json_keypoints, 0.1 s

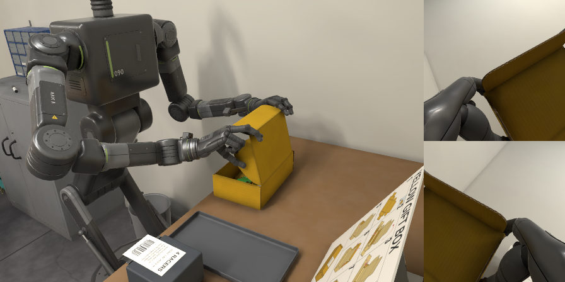R 513 -2 975, 79 41 -47, 42 21 88, 80, tips 14 0 125, 23 95 125, 6 94 125, -10 40 66, -21 39 59. L 503 229 975, 82 -34 -46, -43 18 -89, 79, tips 14 -1 124, 24 -95 125, 6 -94 125, -10 -40 67, -21 -39 60. Base. Camera 928 -730 1390, -54 73 -41, 82 58 -5
{"right": {"points": [418.7, -51.0, 1031.5, 492.1, -13.0, 931.1, 533.7, 8.4, 1019.5], "thumb": [13.8, -0.2, 124.6], "index": [23.4, 95.2, 125.2], "middle": [6.3, 94.4, 125.2], "ring": [-9.7, 40.0, 65.7], "little": [-21.5, 39.4, 59.3]}, "left": {"points": [404.7, 270.1, 1031.0, 481.6, 238.2, 931.5, 523.9, 220.3, 1019.0], "thumb": [14.0, -1.0, 124.5], "index": [23.9, -95.4, 125.1], "middle": [6.2, -94.0, 125.2], "ring": [-9.8, -40.0, 66.6], "little": [-21.4, -39.3, 59.7]}, "base": [0.0, 0.0, 0.000]}

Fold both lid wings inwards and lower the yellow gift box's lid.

{"right": {"points": [392.6, -55.2, 1008.5, 474.5, -13.1, 916.6, 508.3, 4.4, 1009.6], "thumb": [16.2, -1.0, 124.5], "middle": [6.4, 94.6, 125.2], "ring": [-9.7, 40.0, 65.8], "little": [-21.0, 39.6, 58.5]}, "left": {"points": [379.2, 272.8, 1008.3, 464.2, 236.9, 916.8, 499.0, 222.6, 1009.1], "thumb": [16.3, 0.8, 124.5], "index": [23.8, -94.3, 125.4], "middle": [6.2, -93.6, 125.2], "ring": [-9.8, -40.0, 66.7], "little": [-21.0, -38.5, 60.0]}}
